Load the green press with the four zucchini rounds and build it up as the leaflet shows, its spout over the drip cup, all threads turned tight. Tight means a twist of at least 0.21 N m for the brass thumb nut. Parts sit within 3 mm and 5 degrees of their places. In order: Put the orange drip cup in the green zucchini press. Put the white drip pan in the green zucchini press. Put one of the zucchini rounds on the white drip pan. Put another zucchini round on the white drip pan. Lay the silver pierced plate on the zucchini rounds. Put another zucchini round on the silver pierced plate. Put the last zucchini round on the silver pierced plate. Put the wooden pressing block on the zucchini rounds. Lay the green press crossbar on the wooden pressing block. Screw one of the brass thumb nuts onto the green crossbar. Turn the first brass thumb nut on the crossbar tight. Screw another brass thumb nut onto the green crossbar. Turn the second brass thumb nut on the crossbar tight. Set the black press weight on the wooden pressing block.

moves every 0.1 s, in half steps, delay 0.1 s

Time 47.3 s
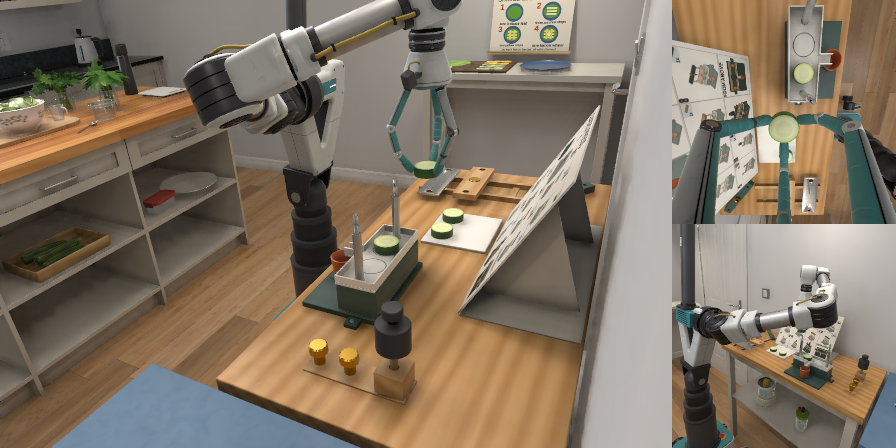C527 R534584465501600500450500586043t500472699i524514699m476514699e451541450

R398486409e412538503
R403520413e411550505
R414554423e414556508
R432590441
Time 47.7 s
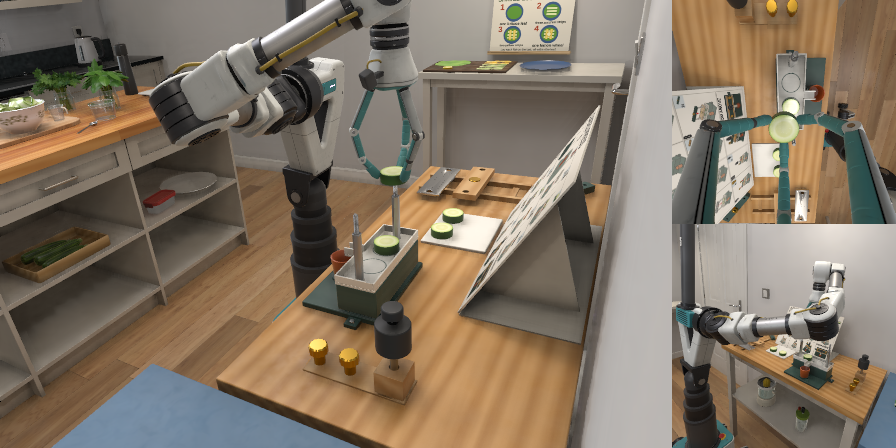C527 R517581449501600500450500586043t500472699i524514699m476514699e437547451

R452612458
R471616478
R484604488
R491574498
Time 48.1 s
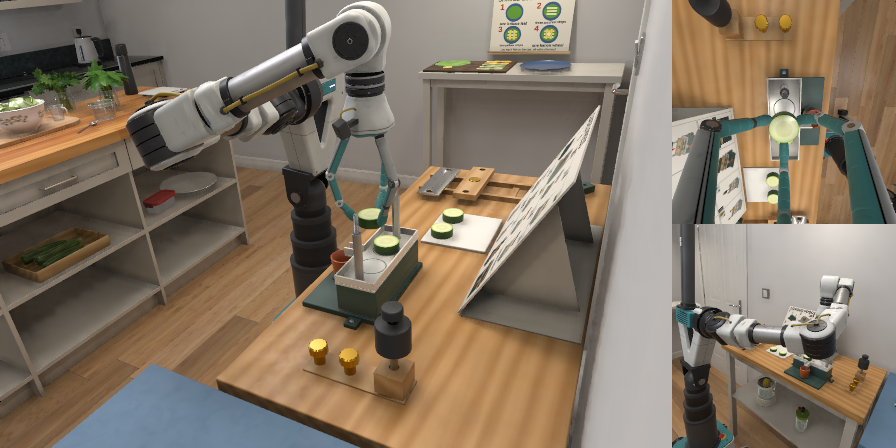C527 R508597441500600500450500586043t500472699i524514699m476514699e426557452

R496548502
R500524503
R500514503
hold
